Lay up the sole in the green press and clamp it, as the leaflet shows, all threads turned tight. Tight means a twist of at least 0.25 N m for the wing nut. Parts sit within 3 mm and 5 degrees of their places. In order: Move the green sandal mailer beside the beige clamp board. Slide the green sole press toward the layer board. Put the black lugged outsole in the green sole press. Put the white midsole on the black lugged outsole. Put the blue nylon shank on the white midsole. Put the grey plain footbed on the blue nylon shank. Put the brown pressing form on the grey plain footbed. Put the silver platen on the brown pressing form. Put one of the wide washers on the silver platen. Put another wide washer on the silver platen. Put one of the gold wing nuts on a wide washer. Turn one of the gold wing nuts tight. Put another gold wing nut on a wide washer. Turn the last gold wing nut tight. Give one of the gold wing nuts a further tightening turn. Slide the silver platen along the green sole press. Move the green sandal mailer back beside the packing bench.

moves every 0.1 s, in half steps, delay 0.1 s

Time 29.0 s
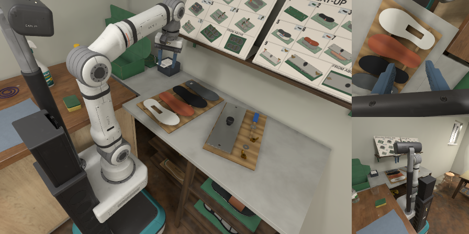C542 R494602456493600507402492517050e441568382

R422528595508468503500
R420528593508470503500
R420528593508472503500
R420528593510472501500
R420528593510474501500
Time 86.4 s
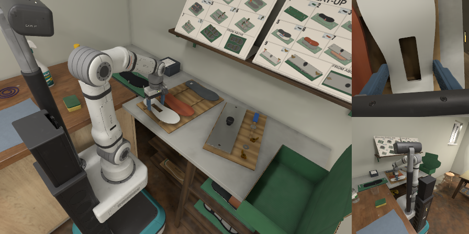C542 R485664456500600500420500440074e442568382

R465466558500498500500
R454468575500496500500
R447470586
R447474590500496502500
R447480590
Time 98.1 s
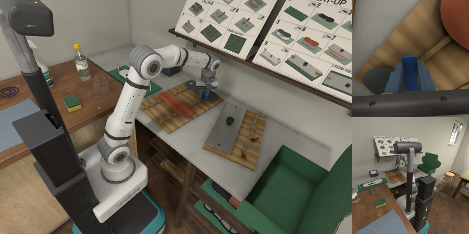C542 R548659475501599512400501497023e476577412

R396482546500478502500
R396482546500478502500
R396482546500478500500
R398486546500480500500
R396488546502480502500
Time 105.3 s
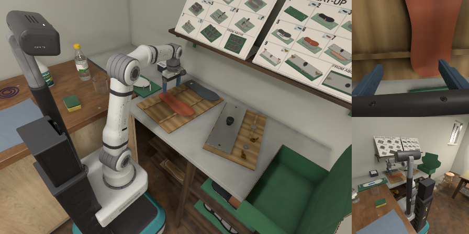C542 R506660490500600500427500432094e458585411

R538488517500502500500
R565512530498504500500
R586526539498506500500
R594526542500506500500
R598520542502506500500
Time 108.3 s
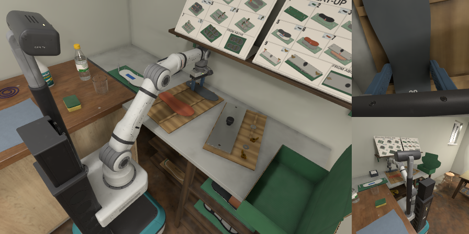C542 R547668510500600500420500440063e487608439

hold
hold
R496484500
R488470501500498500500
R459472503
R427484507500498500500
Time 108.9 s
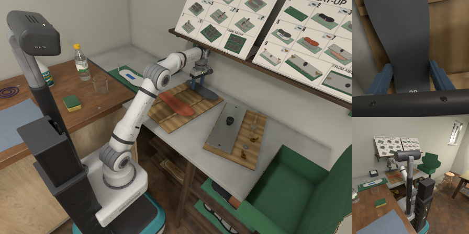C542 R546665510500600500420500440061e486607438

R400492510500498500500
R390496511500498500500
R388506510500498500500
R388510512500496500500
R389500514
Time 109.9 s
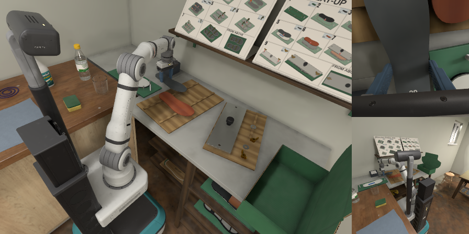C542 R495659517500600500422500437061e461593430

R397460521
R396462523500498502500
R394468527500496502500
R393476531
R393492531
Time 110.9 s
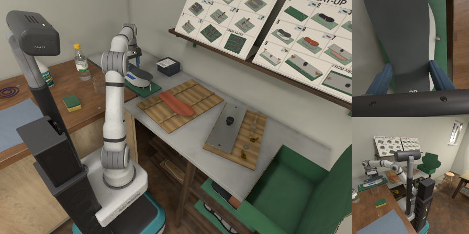C542 R443655531501600500426500433061e443595437

R481524506
hold
hold
hold
R500512500500498502500
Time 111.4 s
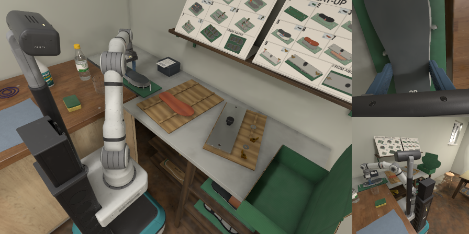C542 R438661532501600500425500433061e441596439

R498522500
R500526500
R500522500
R500514498
R500506500502500500527
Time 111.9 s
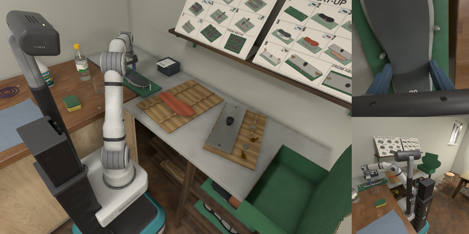C542 R438665532500600500426500433061e442597440

hold
hold
hold
hold
hold
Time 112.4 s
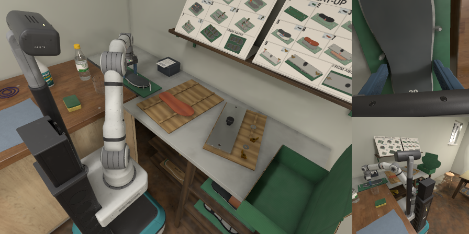C542 R438666532500600500426500433081e442596439

hold
hold
R500484500
R502470496500500500506
R516460486
R534464470500502500500
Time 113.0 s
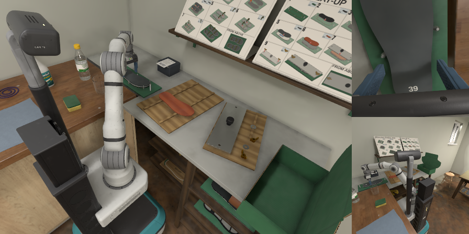C542 R439662532500600501426500433088e442596439

R557470451
R575474435500502500500
R584478426498504498500
R586482424
R586486426498504500500
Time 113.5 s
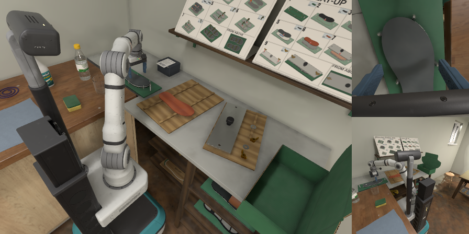C542 R455656517500600500425500434094e446590426

R588488424
R586490424500504500500
R584494426
R586498426498504498500
R588502426
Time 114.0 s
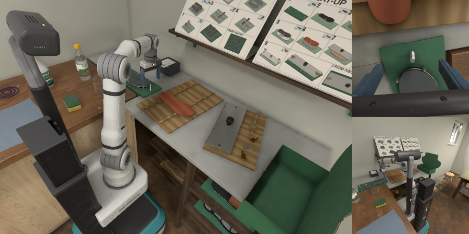C542 R477653498499600501423500436094e450584410

R586506424498504500500
R586510424
R584512428
R579512433500502498500
R563510445500504498500
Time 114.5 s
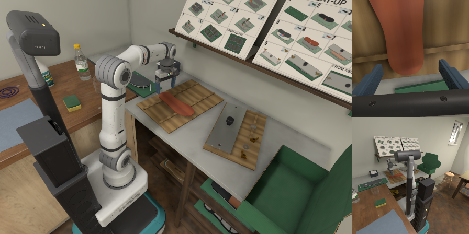C542 R499655480499600500421500438094e452583400

R545506459
R525502479
hold
hold
hold
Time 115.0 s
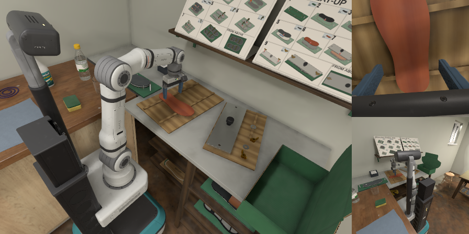C542 R507656472500600501420500440094e452582398

hold
R497520506
R493538509
R491548509
R493542507
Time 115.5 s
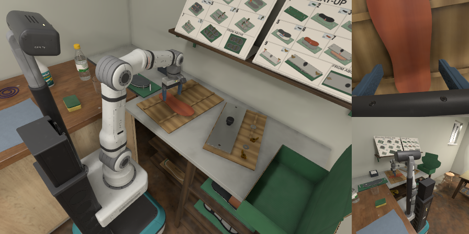C542 R506662474500600500420500440094e453582399

R495534505
R498526504
R500514500
hold
hold
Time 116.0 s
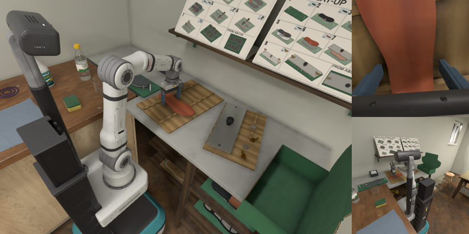C542 R506668474500600500420500440094e454583401

R500498500500500500469
hold
R500500500
hold
hold
hold
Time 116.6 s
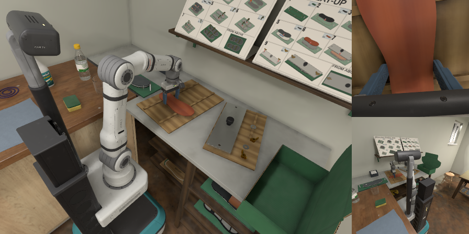C542 R506668474500600500420500440075e454583401

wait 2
R500486500
R498470500
R496458503
R487454510
R464454532
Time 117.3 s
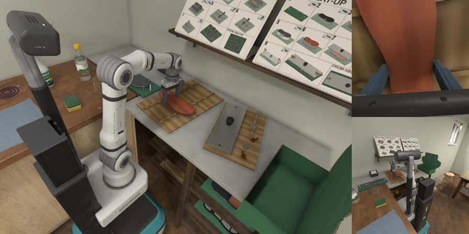C542 R505663475500600501420500440074e453583400

R439460551500498500500
R423470565500496500500
R421478569
R419488571500496502500
R416494572
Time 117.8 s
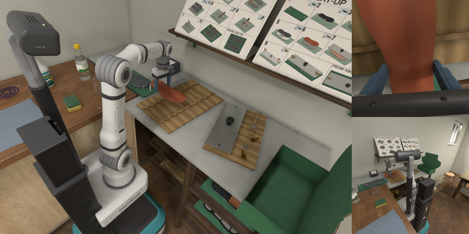C542 R491654487501600500421500438074e452583403

R416496572500496500500
R416494572
R416490572502496500500
R416486572
R417482570500496502500
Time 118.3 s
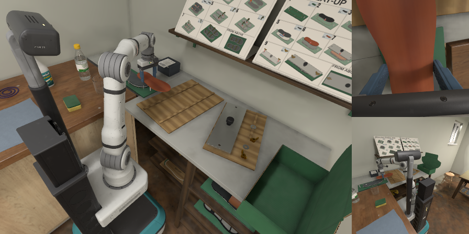C542 R469653506501600500423500436074e450585415

R416482572500496502500
R418490573
R419504569502496500500
R428530562
R439552551
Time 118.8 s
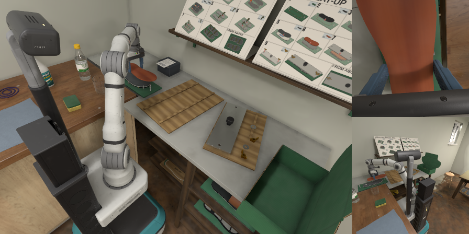C542 R448650524500600500425500434074e445592430

R459556537500498500500
R473544523
R487522510
R496508503
hold
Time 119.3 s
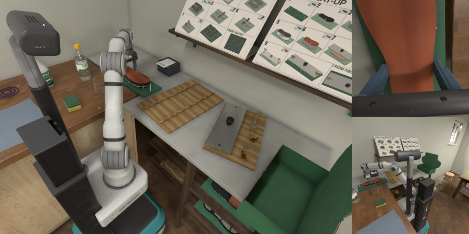C542 R438661532500600500426500432074e441596439

hold
hold
R500506498
R500516498
R500520500
R500516500
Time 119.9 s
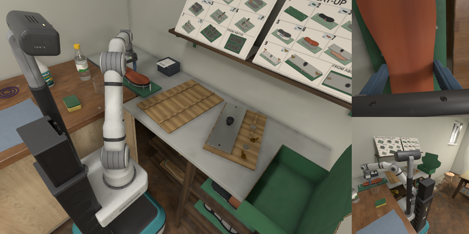C542 R438663532500600500426500432074e441596439

hold
R500502500500500500514
hold
R500500500
hold
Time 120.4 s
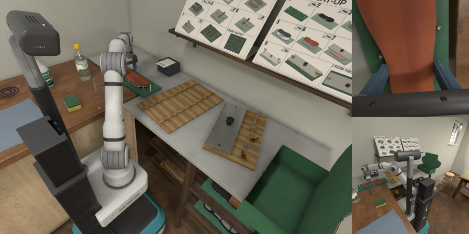C542 R438665533500600500426500433075e441597440

hold
hold
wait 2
R500484500
R502470496500500500468
R520462484500504500500
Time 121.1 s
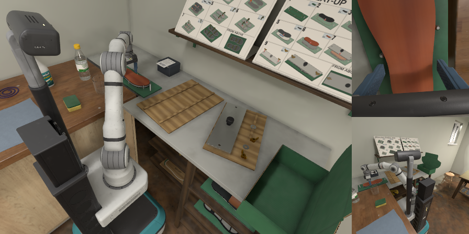C542 R438663532500600500426500432088e441597439

R540464469500510500500
R566468452500516500500
R582474438500522500500
R591476433500524500500
R591476431500522500500
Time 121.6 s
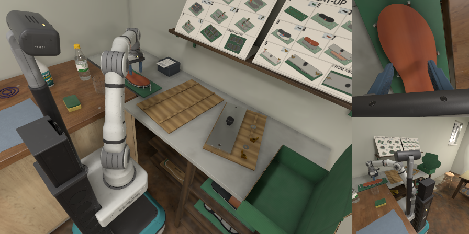C542 R452655522500600500418500442056e446591430

R591476433500522500500
R593478433500524500500
R593478433498524500500
R591478433498522500500
R591480431498522498500
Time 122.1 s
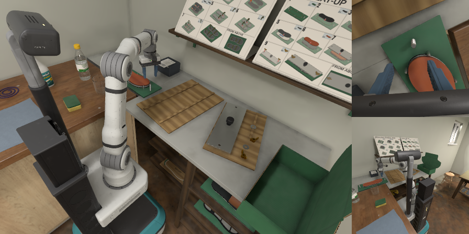C542 R476649505499600500408500460056e451586415

R591482431500524498500
R593486431500524500500
R593486433500522500500
R593490433498522500500
R591490433498524498500
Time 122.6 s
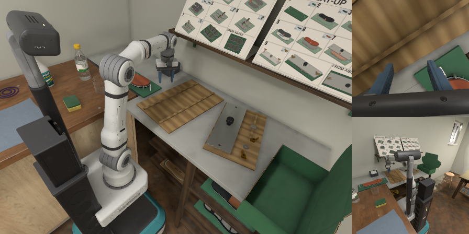C542 R499645487499600501402499479056e454584406

R593494431498524498500
R593496431498524500500
R593500431500524500500
R593502433500522498500
R593502431498522498500
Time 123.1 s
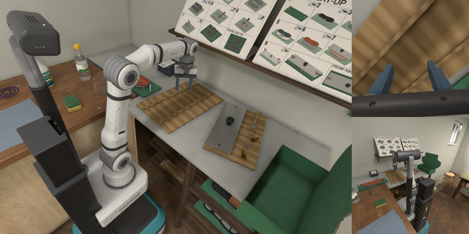C542 R523644470499600501400499500056e458583402

R595502433498524500500
R595504433498524500500
R593508431500524498500
R593508431500522498500
R593510433500522500500
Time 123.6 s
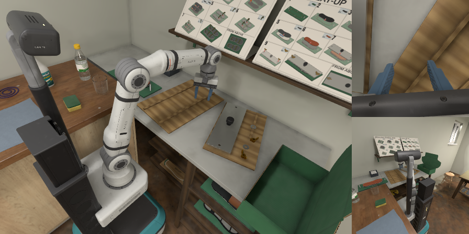C542 R547646452500600501402500521056e467585402

R593512433498524500500
R593512433498524498500
R591512433498522498500
R586512438500522500500
R569510450500518500500
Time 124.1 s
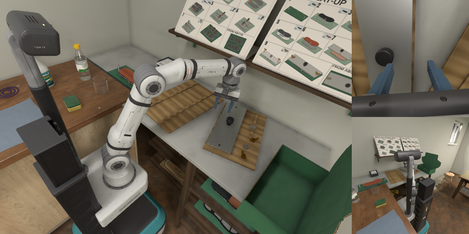C542 R571649435500600500408500540056e482590402

R551506464500512498500
R525502481498506498500
R509500493
hold
hold
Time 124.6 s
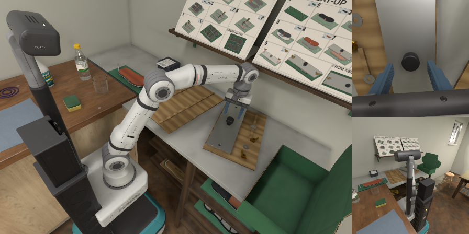C542 R580650428500600500412500547056e490594401

R503520506
R507538511
R507548511
R503542504
R500536502
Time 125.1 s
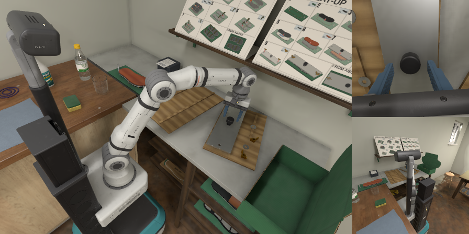C542 R581657430500600500412500547056e491594402

R502532500
R500520500
hold
hold
hold
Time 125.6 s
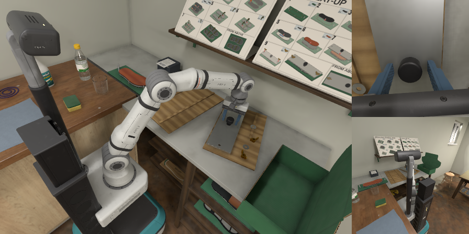C542 R581662430500600500412500547056e492595402

R500500500500500500464
hold
hold
hold
hold
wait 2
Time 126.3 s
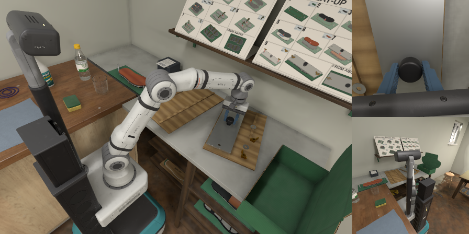C542 R581662430500600500412500547038e492595402

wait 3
R498484500
R494470503
R472460517502494500500
R446464532502486498500
R426464543500482500500
R422466545500480500500
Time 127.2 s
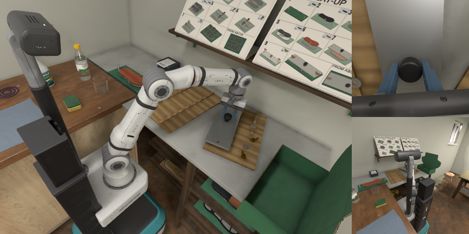C542 R575658433500600500410500543037e487592402

R422470547500480500500
R420476546500480500500
R419476548500480500500
R420476546500480500500
R420474546500480500500
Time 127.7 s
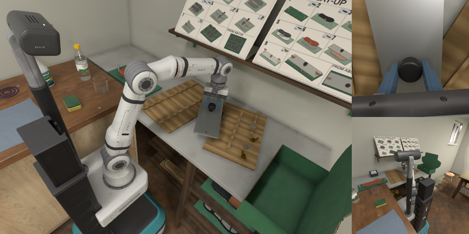C542 R555652445500600500404500526037e473587402

R420474546500480500500
R421476549502480500500
R421478549502480500500
R419480548500480500500
R421482551500478500500
